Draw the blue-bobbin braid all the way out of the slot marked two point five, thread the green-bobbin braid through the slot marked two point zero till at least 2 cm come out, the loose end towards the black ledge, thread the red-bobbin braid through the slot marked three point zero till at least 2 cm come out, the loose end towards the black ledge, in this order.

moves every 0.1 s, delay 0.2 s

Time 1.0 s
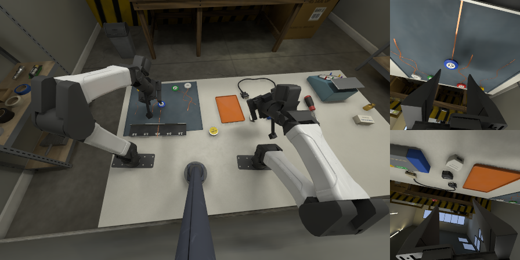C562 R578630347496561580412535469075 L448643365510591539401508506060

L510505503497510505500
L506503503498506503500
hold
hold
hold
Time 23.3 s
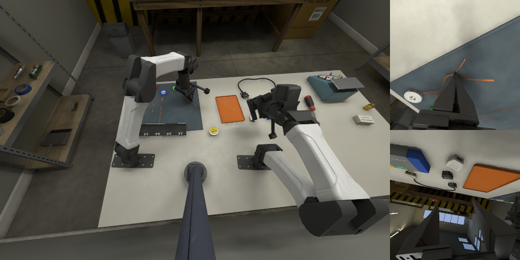C562 R578630347496561580412535469075 L495656380502600500444501417000

hold
hold
L496506497498500502500
hold
L497506497
hold
hold
L497506497498500502507
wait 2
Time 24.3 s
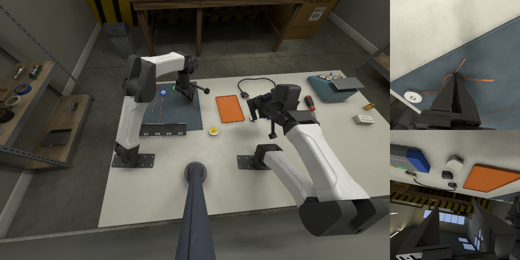C562 R578630347496561580412535469075 L495656380502600500444501417002

L495506498498500502497
hold
L497506497499500502508
hold
hold
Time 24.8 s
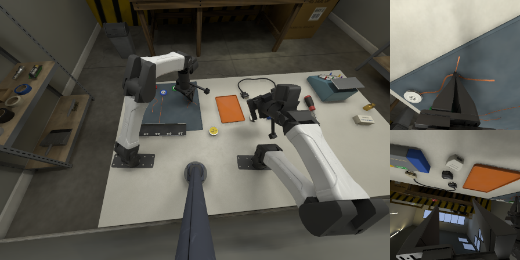C562 R578630347496561580412535469075 L495656380502600500444501417000

L495506497498500502495
L496506497
L497506497498500502500
L497506497498500502506
hold
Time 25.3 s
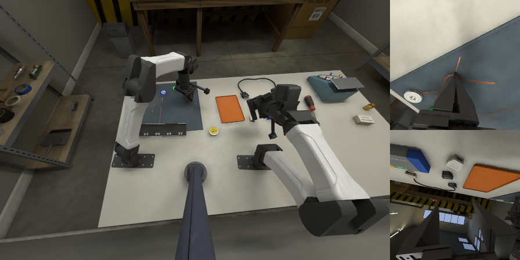C562 R578630347496561580412535469075 L495656380502600500444501417000

hold
L497506498
hold
hold
hold
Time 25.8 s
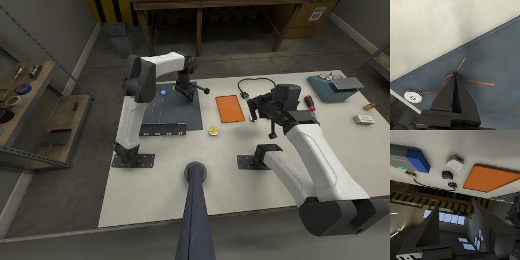C562 R578630347496561580412535469075 L495656380502600500444501417002

hold
L498500498
L500494498
L499490499
L500490500
L501493500
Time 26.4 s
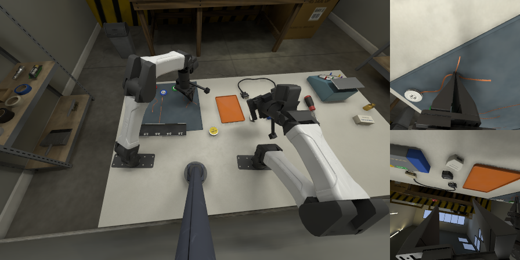C562 R578630347496561580412535469075 L495655380501600499444500417002

L502494501
hold
hold
hold
hold
